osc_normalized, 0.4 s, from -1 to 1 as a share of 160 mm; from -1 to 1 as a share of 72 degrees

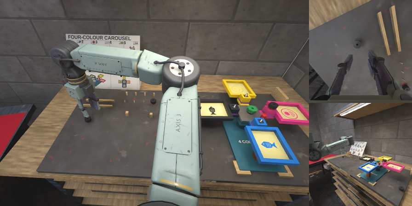R 670 308 99, 0 -1 -100, 93 -36 0, 42. Base. Camera 239 6 553, 73 5 -68, 7 -100 0

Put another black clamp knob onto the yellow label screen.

[0.002, 0.136, -0.144, 0.000, 0.002, 0.061, 0.30, 0.000, 0.000, 0.000]
